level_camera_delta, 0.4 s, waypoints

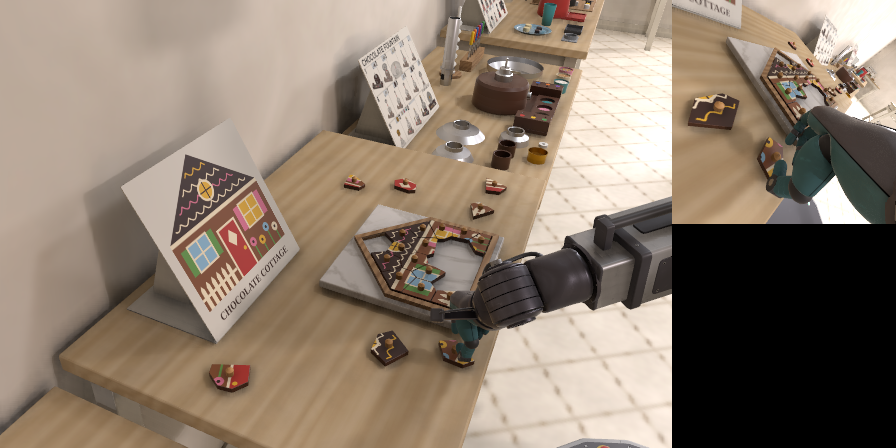R 227 691 696, -1 100 0, -1 0 100, 10, tips 17 27 104, 17 69 105, 6 36 86, -9 31 79, -18 32 70. Base. Camera 721, 2 55 83, 100 -4 0

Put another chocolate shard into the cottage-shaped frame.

R502521500500500499492t500505500i501492498m500500500r500500499l500500500 B500500500
